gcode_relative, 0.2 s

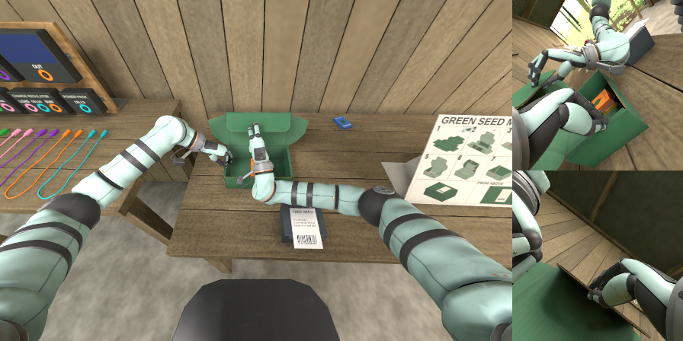R 590 16 195, 98 19 -4, 4 1 100, 2, tips 13 34 104, 18 46 106, 2 51 107. L 532 110 85, 2 -18 -98, -8 98 -18, 0, tips 10 -35 104, 17 -38 104, 4 -43 105. Base. Head 0 44. Camera 146 0 558, 61 0 -79, 0 -100 0

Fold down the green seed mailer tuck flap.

T1 G91 G1 X4.1 Y0.0 Z-3.1 A0.2 B-2.0 C0.3 S0.0
T2 M100 (thumb) 1.0 -2.0 -2.0
T2 M100 (index) 0.0 1.1 -1.0
